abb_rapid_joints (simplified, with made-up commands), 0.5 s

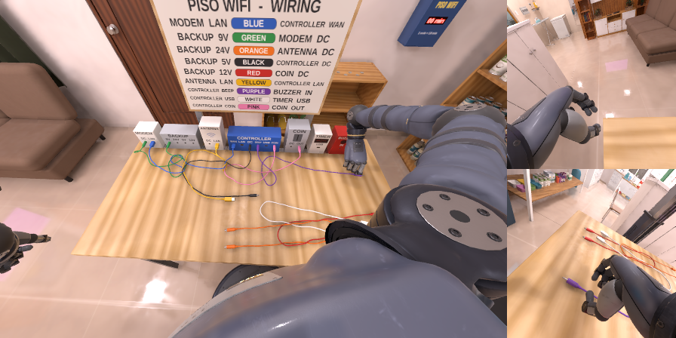R joints 76 75 -110 66 -74 96 22, 309 -599 42, -9 -14 -99, -85 53 0, 11, tips 17 28 107, 17 66 108, 7 43 74, -10 40 66, -22 38 59. L joints 91 80 -107 130 -139 93 -35, 444 419 175, 35 -4 -93, -11 -99 0, 22, tips 14 -28 124, 23 -65 125, 7 -66 125, -10 -40 66, -22 -39 59. Torso joints 724. Base. Head -26 54. Camera 115 -32 626, 52 -25 -81, -44 -90 0
T_ROB_R: MoveAbsJ [75.9,75.1,-110.1,65.6,-73.7,95.8,22.1], v10, fine, tool0;
T_ROB_R: g_MoveTo 11.2;
T_ROB_R: Set_thumb [17.1,28.3,106.5];
T_ROB_R: Set_index [17.3,65.9,108.2];
T_ROB_R: Set_middle [6.5,43.1,73.9];
T_ROB_R: Set_ring [-9.9,40.4,66.0];
T_ROB_R: Set_little [-21.6,38.5,59.3];
T_ROB_L: MoveAbsJ [90.9,80.5,-106.7,130.3,-139.2,93.3,-35.3], v10, fine, tool0;
T_ROB_L: g_MoveTo 22.4;
T_ROB_L: Set_thumb [14.5,-28.3,124.2];
T_ROB_L: Set_index [23.3,-65.4,125.3];
T_ROB_L: Set_middle [6.7,-66.1,125.0];
T_ROB_L: Set_ring [-9.8,-40.0,65.8];
T_ROB_L: Set_little [-21.5,-39.5,59.1];
Set_torso [724.2];
Set_base [0.0,0.0,0.0];
Set_head [-25.9,54.3];

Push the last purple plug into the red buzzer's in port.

T_ROB_R: MoveAbsJ [75.0,75.0,-109.3,63.0,-70.0,96.0,25.3], v30, fine, tool0;
T_ROB_R: g_MoveTo 11.1;
T_ROB_R: Set_thumb [17.2,28.5,106.5];
T_ROB_R: Set_index [16.8,66.6,108.6];
T_ROB_R: Set_middle [6.5,43.1,74.1];
T_ROB_R: Set_ring [-9.9,40.4,66.2];
T_ROB_R: Set_little [-21.1,37.9,58.6];
T_ROB_L: Set_thumb [14.6,-28.2,124.2];
T_ROB_L: Set_index [23.4,-65.5,125.3];
T_ROB_L: Set_middle [6.7,-66.1,124.9];
T_ROB_L: Set_ring [-9.8,-39.9,65.7];
T_ROB_L: Set_little [-21.2,-39.4,58.5];
